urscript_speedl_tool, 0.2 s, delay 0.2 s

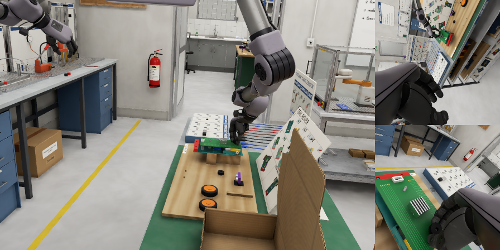R 234 488 1306, -1 100 -1, -32 1 95, 18, tips 15 30 124, 22 63 125, 5 63 125, -12 43 56, -28 40 51. L -476 166 1321, -10 76 64, -99 -11 -2, 24, tips 15 -27 124, 22 -66 125, 5 -67 125, -11 -40 66, -27 -38 59. Base. Camera 597, 2 31 95, 100 -6 0

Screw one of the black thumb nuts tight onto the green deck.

speedl(in_tool([0.005, 0.004, 0.003, 0.02, -0.01, 1.44]), a=5) # right
rq_move(247) # right
set_thumb([0.000, 0.000, 0.000]) # right
set_index([0.000, 0.000, 0.000]) # right
set_middle([0.000, 0.000, 0.000]) # right
set_ring([0.000, 0.000, 0.000]) # right
set_little([0.000, 0.000, 0.000]) # right
speedl(in_tool([0.000, 0.000, 0.000, 0.00, 0.00, 0.00]), a=5) # left
rq_move(189) # left
set_thumb([0.000, 0.000, 0.000]) # left
set_index([0.000, 0.000, 0.000]) # left
set_middle([0.000, 0.000, 0.000]) # left
set_ring([0.000, 0.000, 0.000]) # left
set_little([0.000, 0.000, 0.000]) # left
set_base([0.000, 0.000, 0.00])
